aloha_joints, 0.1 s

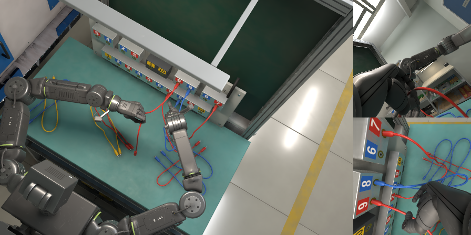R joints 105 45 -93 92 -89 65 -12, 635 -139 288, 60 71 -37, 0 -47 -88, 14, tips 14 21 91, 14 57 91, 5 37 63, -8 34 55, -18 33 50. L joints 96 34 -83 104 132 -18 -33, 484 -95 363, 10 -72 -68, -14 67 -73, 0, tips 15 -30 91, 16 -43 92, 5 -38 53, -9 -36 47, -18 -35 43. Torso joints 656. Base. Camera 18 -312 1710, 38 8 -92, 49 -86 13
[1.667, 0.602, -1.444, 1.814, 2.299, -0.316, -0.570, 0.00, 0.015, -0.030, 0.091, 0.016, -0.043, 0.092, 0.005, -0.038, 0.053, -0.009, -0.036, 0.047, -0.018, -0.035, 0.043, 1.830, 0.779, -1.618, 1.603, -1.561, 1.133, -0.206, 0.17, 0.014, 0.021, 0.091, 0.014, 0.057, 0.091, 0.005, 0.037, 0.063, -0.008, 0.034, 0.055, -0.018, 0.033, 0.050, 0.656, 0.000, 0.000, 0.000]

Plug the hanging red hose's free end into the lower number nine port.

[1.682, 0.610, -1.460, 1.837, 2.293, -0.298, -0.551, 0.00, 0.017, -0.044, 0.084, 0.019, -0.030, 0.083, 0.005, -0.038, 0.053, -0.009, -0.036, 0.047, -0.018, -0.035, 0.043, 1.891, 0.968, -1.619, 1.903, -1.490, 1.193, -0.037, 0.17, 0.014, 0.021, 0.091, 0.014, 0.058, 0.091, 0.005, 0.037, 0.062, -0.008, 0.034, 0.055, -0.018, 0.033, 0.050, 0.656, 0.000, 0.000, 0.000]
